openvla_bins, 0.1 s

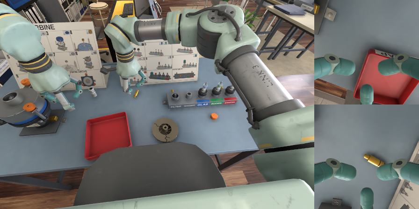R -113 -77 586, 0 61 79, 21 -77 60, 30, tips 0 -23 133, 20 11 132, -19 12 133. L -304 -8 453, 0 61 79, 44 -71 55, 33, tips 0 25 133, 22 -12 132, -21 -12 132. Base. Head -6 52. Camera 489, 0 -61 -79

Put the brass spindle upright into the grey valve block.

129 132 133 128 128 130 54 128 128 128 128 128 128 128 128 128 128 128 128 128 128 128 59 128 128 128 128 128 128 128 128 128 128 128 128 128 128
